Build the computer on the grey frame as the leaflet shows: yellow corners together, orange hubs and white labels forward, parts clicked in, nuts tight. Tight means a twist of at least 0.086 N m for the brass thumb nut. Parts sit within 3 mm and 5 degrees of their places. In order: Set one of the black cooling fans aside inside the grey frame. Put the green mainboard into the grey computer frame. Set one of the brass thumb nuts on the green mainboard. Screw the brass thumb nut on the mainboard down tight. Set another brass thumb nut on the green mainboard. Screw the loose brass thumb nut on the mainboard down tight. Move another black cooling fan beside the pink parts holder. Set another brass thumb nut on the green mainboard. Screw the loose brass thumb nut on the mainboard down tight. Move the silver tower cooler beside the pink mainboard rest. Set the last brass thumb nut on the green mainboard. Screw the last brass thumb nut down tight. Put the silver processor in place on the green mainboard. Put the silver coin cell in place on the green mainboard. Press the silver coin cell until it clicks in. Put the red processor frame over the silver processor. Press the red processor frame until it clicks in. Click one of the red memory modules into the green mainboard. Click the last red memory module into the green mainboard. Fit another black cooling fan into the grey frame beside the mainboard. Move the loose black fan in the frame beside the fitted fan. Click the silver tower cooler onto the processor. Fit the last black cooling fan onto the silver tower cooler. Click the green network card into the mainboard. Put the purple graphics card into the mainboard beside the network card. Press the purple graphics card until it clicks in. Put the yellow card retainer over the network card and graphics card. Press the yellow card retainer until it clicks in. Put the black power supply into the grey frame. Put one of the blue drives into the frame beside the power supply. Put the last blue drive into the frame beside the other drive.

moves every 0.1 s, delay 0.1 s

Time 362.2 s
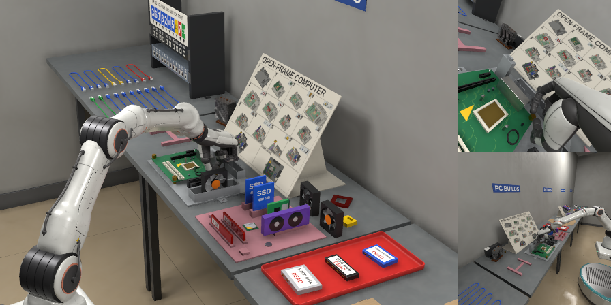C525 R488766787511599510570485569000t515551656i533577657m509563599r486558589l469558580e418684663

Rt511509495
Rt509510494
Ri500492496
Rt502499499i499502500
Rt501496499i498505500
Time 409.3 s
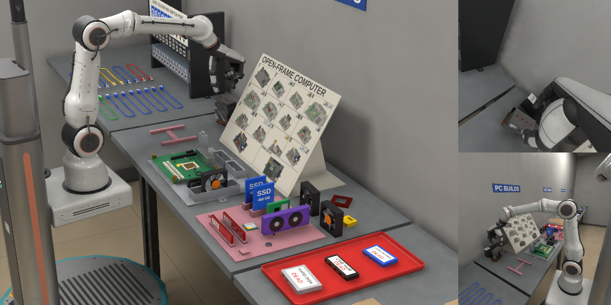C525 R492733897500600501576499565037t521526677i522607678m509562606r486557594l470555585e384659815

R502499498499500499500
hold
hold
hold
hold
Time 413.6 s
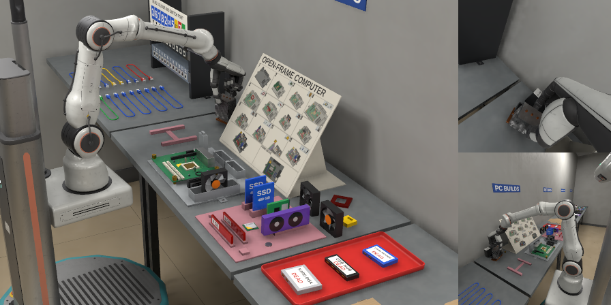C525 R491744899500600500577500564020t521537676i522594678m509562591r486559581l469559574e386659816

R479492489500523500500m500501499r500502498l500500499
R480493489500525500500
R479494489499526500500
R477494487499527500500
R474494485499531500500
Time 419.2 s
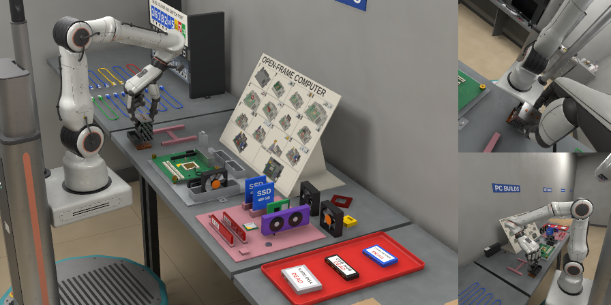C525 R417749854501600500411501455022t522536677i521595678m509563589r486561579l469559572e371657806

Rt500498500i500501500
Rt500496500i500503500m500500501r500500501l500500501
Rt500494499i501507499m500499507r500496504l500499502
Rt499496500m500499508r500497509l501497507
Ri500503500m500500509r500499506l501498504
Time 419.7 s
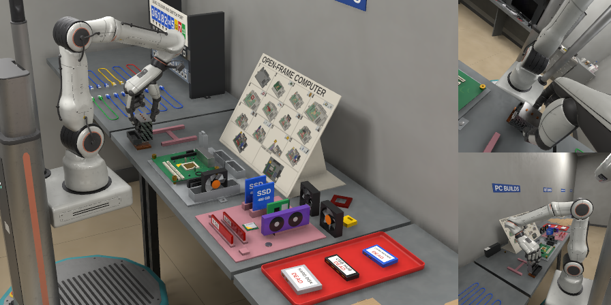C525 R417749854502600500411501455031t522530676i521602678m509563594r486558582l468558574e371657806

Rm500500508r500500504l501498507
Rt500501500m500499507r500500503l501499506
Rm500500503l501499506
Rm500500502r500500503
Rr500500503
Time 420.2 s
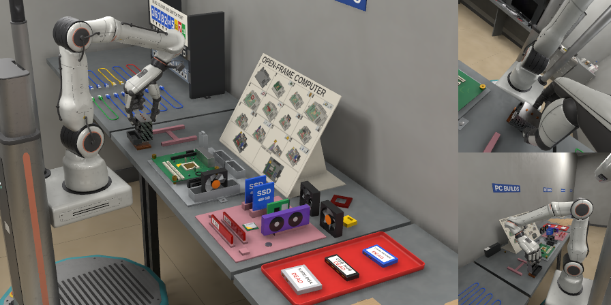C525 R417749854502600500411501455032t522529677i521604678m509562604r486558590l469555584e371657806

Rm500500502r500500503
R500493499
R500484499
R500482500500500499500r500500501
R500485500
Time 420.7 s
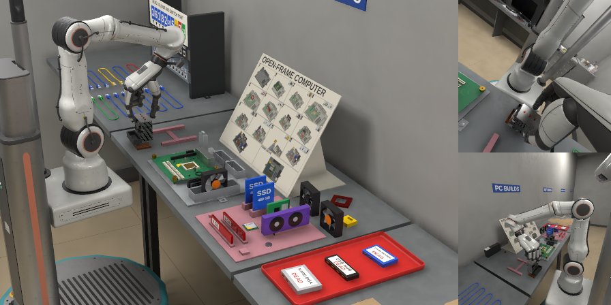C525 R417744854502600500411502455032t522530677i521604678m509562605r486557593l470555585e370657805

R500491500
hold
hold
R500500499
hold
Rt500497501i500504501
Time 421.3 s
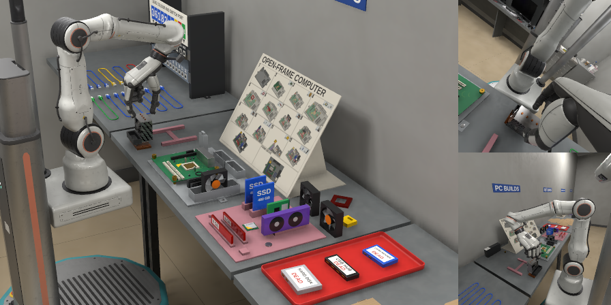C525 R417741854502600500411502455032t522530677i521604678m509562605r486557594l470555585e369657805

Rt499485502i499517502
Rt500469502i500530501
Rt500464498i500531498
Rt501472496i501526496
hold
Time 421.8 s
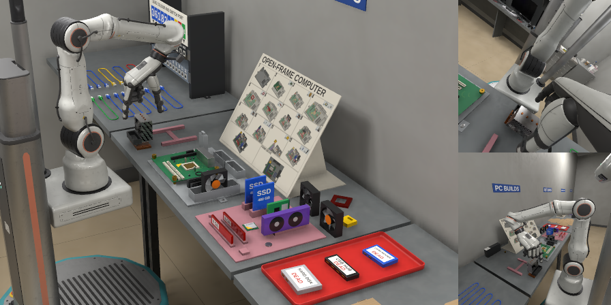C525 R417741854502600500411502455084t521495678i521638679m509562606r486557594l470555585e369657805

hold
hold
R510499501499497499500t500501500i500498500
R520498503497494498500t500506501i500493501
R526497504496492498500t500511501i500489501
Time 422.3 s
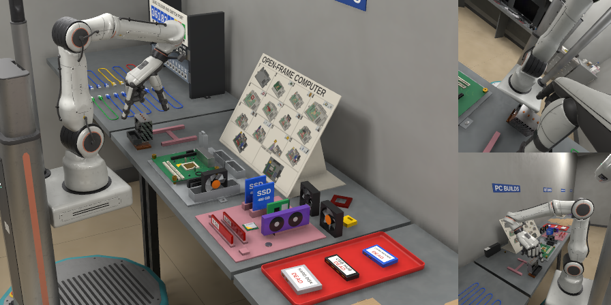C525 R420741855504600499412502452095t522486676i522643678m509562606r486557594l470555585e370657806

R528497505496492498500t500515501i500493499
R528498505496492497500t500513500i500494498
R528500505495491496500t499512500i499493499
R527500506496491496500t499512500i499489500
R528501507496491496500t500512500i500487500
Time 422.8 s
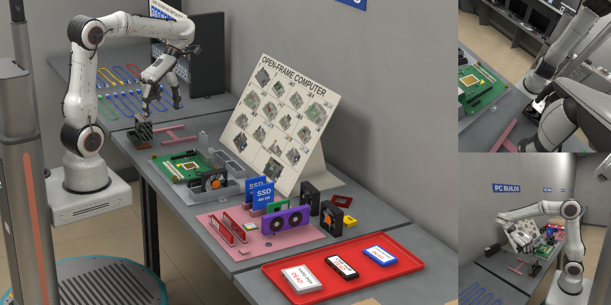C525 R436740858508599491421501439067t521506677i521628678m509562606r486557594l470555585e380658815

R527503507496491496500t500510500i500488500
R527505508496491496500t500508498i500488492
R526505508497492495500t500509492i501488485
R526506508497492495500t500510485i502488480
R525507509497492496500i502490487
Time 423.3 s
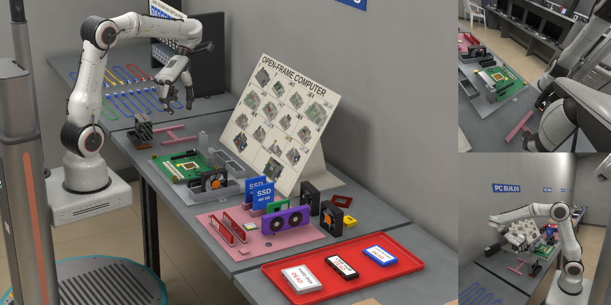C525 R451742862517598486432501427038t522524671i522605666m509562606r486557594l470555585e389661825

R525508509498492496500t501503491i502490494
R525508509498493496500t502507491i501491499
R525507509498494496500t503512493i501495500
R525508509499495497500i500497500
R526508508499496497500t501507499i500499500
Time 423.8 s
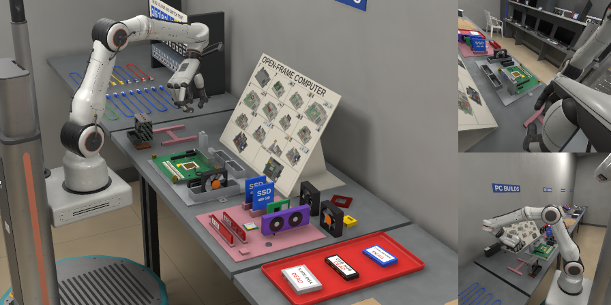C525 R466747868524596483442500419018t524537655i525592657m509562606r486557594l470555585e396665834

R526507508500497498500t500500499i501494498m500500498r500500499l500500499
R526507509500498499500t499498500i500499500m499500500r500499500l501500500
R526507508t500499500i500499500m500500501
R526508509t500502501i499502501m500500501r500500501
R526508508
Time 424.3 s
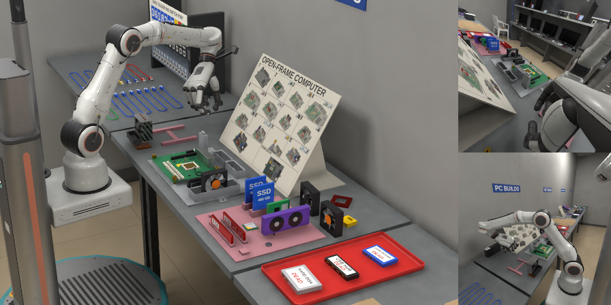C525 R480751873526595483445500417015t524540654i525590656m509562605r486557594l470555585e406672842

R526508508501499499500t500502500i500501500
R526507508
R526507509
R528508510
R528508509
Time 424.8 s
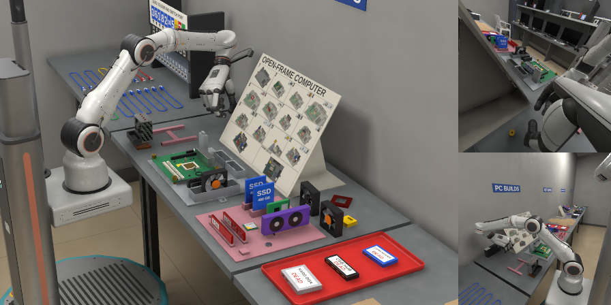C525 R495756878526595483445500416013t524542654i525591656m509562605r486557594l470555585e416683849

R523506507
R516504505
R508501503
hold
hold
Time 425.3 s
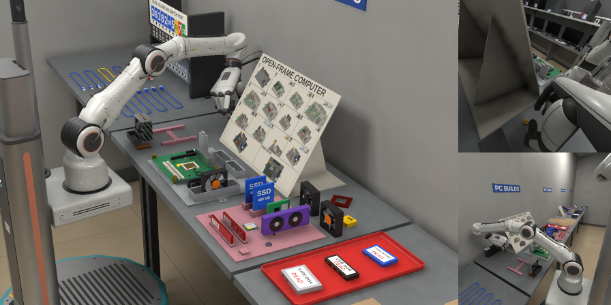C525 R504759882526595483445500416013t524542654i525591656m509562605r486557594l470555585e424694854

hold
hold
hold
R501509497
R502519496
R504526495
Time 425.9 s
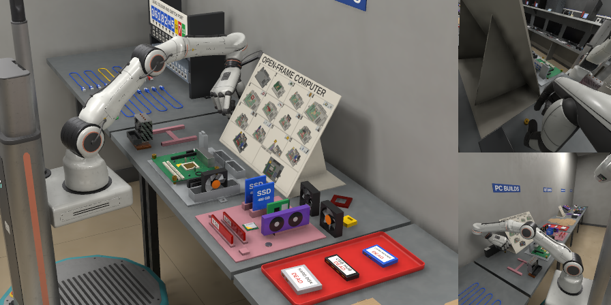C525 R504760882527595484445501416013t524542654i525591656m509562605r486557594l470555585e424694854

R504526495500501499500
R503521496
R501514497
R500506498
R500501499
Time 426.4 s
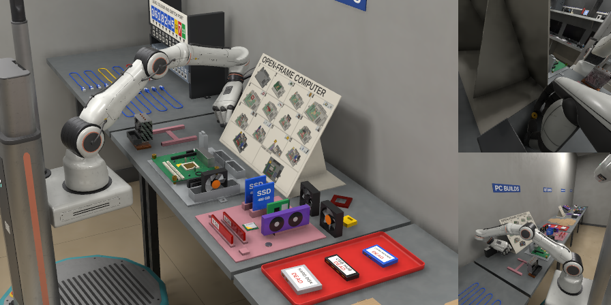C525 R506773880527595483445501417013t524542654i525591656m509562605r486557594l470555585e426696855

hold
Rt500502500i500497500
Rt500505500i500495500
hold
Ri501495500
Rt500502500i501495500
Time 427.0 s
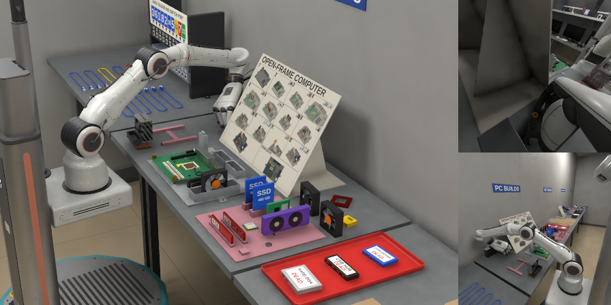C525 R507774880527595483445501417007t524546655i525587657m509561605r486557594l470555585e426696855

Rt500502500i501495500
Rt500503500i500495500
Rt500503499i500496498r500500499
Rt501512494i502488493m500500496r500501496l500501497
Rt503521489i505480487m500499495r500500496l500500496
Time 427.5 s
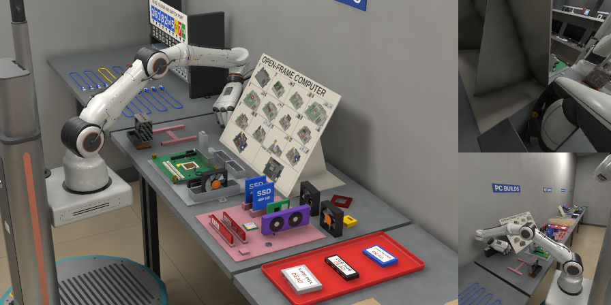C525 R507774880527595483445501417002t524548655i526582657m509561605r486557594l470555585e426696855

Rt503524487i505478486m500500495r500500496l501500496
Rt503524488i505477487m500500495r500500496l501501496
Rm500500495r500500496
Rm500500496r500501496l500501497
Ri505477486m500500496r500501496l500501497
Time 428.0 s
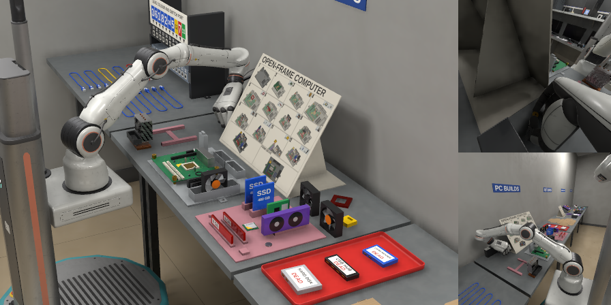C525 R507774880527595483445501417000t525551653i526580656m509561597r486557587l470557579e426696855

R499498499m500500496r499501496l500501497
R499491499m500501496r499501496l500501497
R498484499
R493484498m500502498r500502498l500501498
R486489496
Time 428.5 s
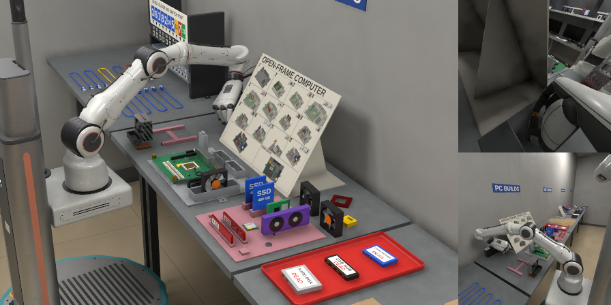C525 R506770880527595483445501417000t525551653i526580656m509562591r486558581l469558574e426695854

R478494492499498500500
R472495486499495501500m500501499r499502499
R471495480499492501500
R473494477498491501500
R473493474498489501500
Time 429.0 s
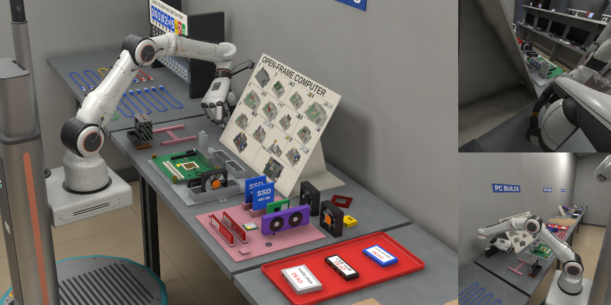C525 R495767874528595485451500413000t525551653i526580656m509564589r485561580l469559573e415681848

R472492470497488501500
R468491465497485502500
R464491460496483502500
R463490459496483501500
R465491461496484501500
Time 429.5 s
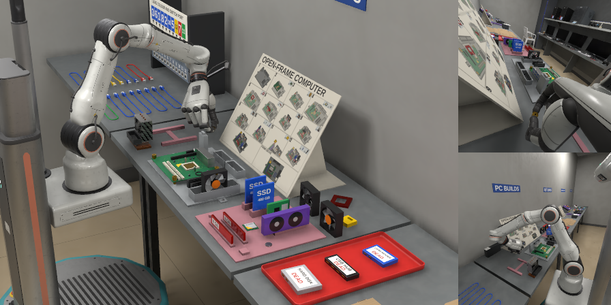C525 R478763857531594489476496403000t525551653i526580656m509564589r485561580l469559573e395664831

R471492466496485502500
R480493470496487501500
R487493473497488501500
R491493472497487501500
R494493471497486500500
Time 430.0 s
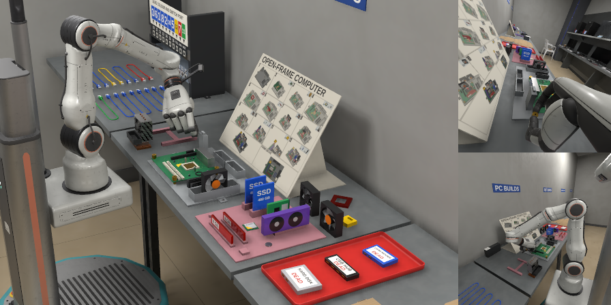C525 R465759840533594493505491401000t525551653i526580656m509564589r485561580l469559573e374657810

R497493471497485499500
R501499480497490500500
R504505491498496500500
R504505499
hold
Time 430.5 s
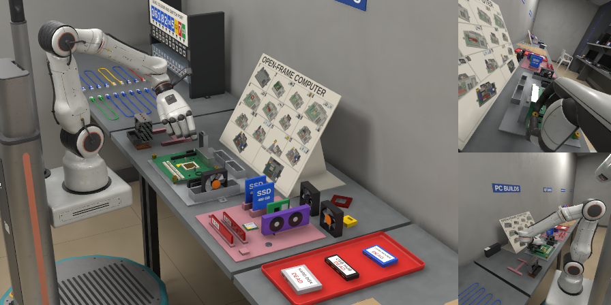C525 R464759828534594497526487404000t525551653i526580656m509564589r485561580l469559573e362658797

hold
R501508499
R501516499
R501517500
R500512500
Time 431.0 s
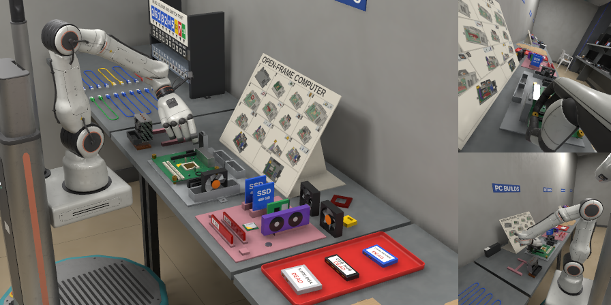C525 R465763828534594496526487404000t525551653i526580656m509564589r485561580l469559573e364658800

R500507500500499500500
hold
R500499499500500500500
hold
R500500500
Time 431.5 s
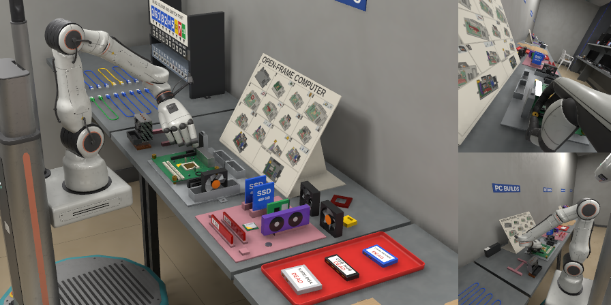C525 R465766828535594496526486404000t525551653i526580656m509564589r485561580l469559573e366657801

R500501500
R500502500
hold
R500501499
R500502499
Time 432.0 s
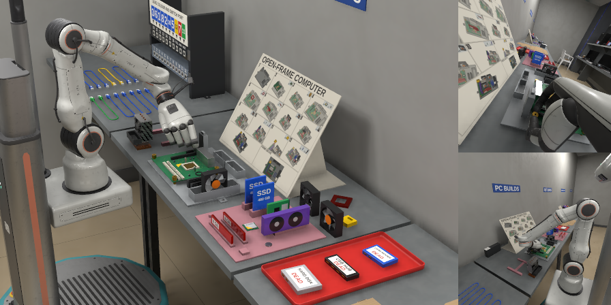C525 R465767828535594496526486404000t525551653i526580656m509564589r485561580l469559573e366657802

hold
hold
hold
hold
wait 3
R500502499
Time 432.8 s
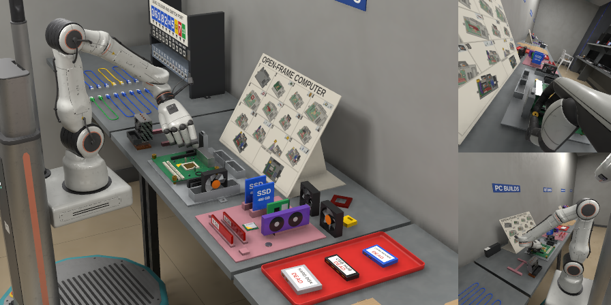C525 R465767828535594496526487404000t525551653i526580656m509564589r485561580l469559573e366657802

hold
hold
R500501499
Rt501523489i505477485
hold
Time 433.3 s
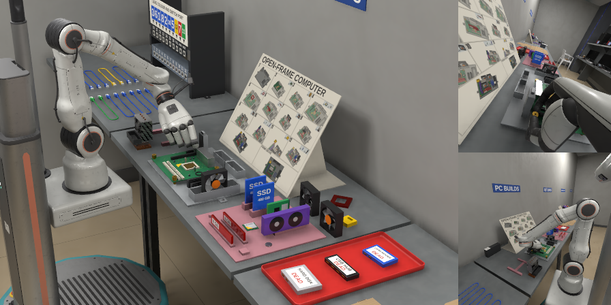C525 R465767828535594496526487404000t525551653i526580656m509564589r485561580l469559573e366657802

hold
hold
hold
hold
R500502500
hold
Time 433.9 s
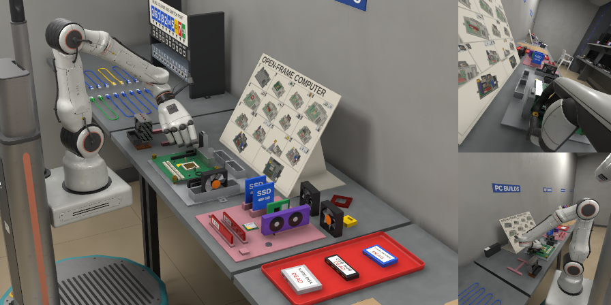C525 R465767828535594496526487404000t524551653i526580656m509564589r485561580l469559573e366657802

R500501499
R500500499
hold
R500501500
hold
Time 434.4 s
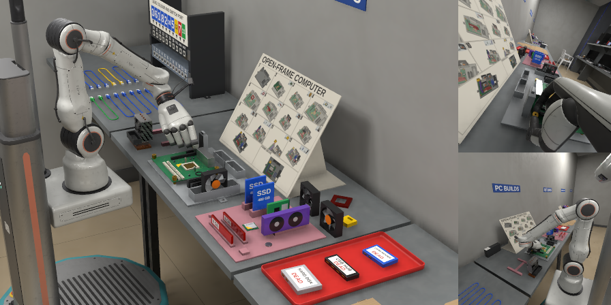C525 R465767828535594496526486404000t524551653i526580656m509564589r485561580l469559573e366657802

R500502499
hold
R499501500
R499501500
hold
R500502499
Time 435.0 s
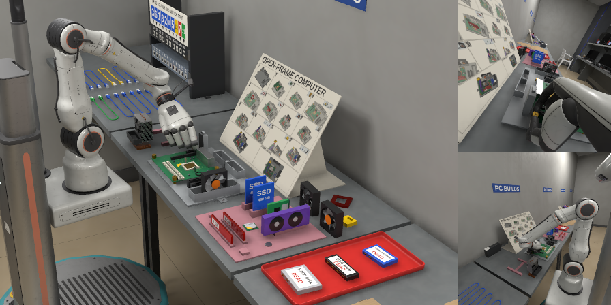C525 R465768828535594496526487404000t524551653i526580656m509564589r485561580l469559573e367657802

R500502499501500500500
R500503499
R500502499501500501500t503522490
hold
R500501499
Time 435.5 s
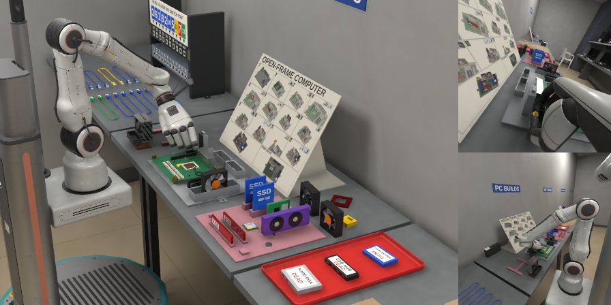C525 R465768828534594498526489404000t524551653i526580656m509564589r485561580l469559573e366657802

R500500500
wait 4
Rt503521490i505477485
Rt501510496i502488494
Rt500499500i500499500
Ri500501500
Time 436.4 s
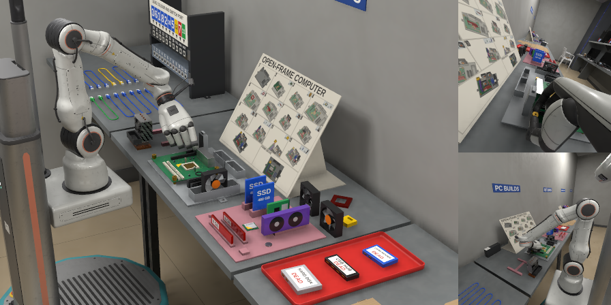C525 R465768828534594498526489404000t524551653i526580656m509564589r485561580l469559573e366657802

Rt500499500i500501500
Rt500499500i500501500
Rt500497500i500503500
Rt500497500
Rt500497500i500503500
Rt500501500
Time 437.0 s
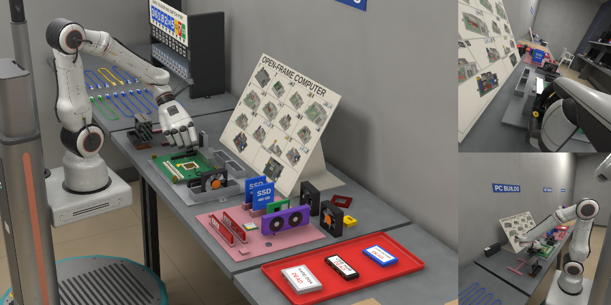C525 R465769829534594498526488404007t524546653i526584656m509564589r485561580l469559573e366657802

R500499499
Rr501500500l499500500
hold
hold
R500499500500504503500i499501500
R500499500499508506500r499500500l501500500
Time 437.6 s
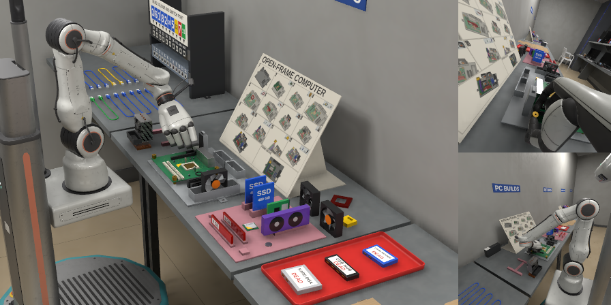C525 R465768828533594498526489404006t524547653i526585656m509564589r486561580l468559573e366657802

R501499500498510508500
R501499500497511509500i499500500
R500499500497511510500i499500500
R500499500497511510500i500499500
R498498500498512509500
